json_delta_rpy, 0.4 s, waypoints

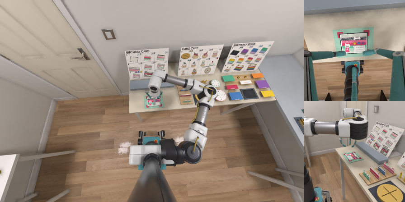R 457 -30 111, 0 0 -100, -49 -87 0, 60, tips 0 -37 183, 32 18 183, -32 18 183. Base. Camera 113 -7 984, 36 0 -93, -2 -100 0

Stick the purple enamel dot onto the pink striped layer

{"done": true}
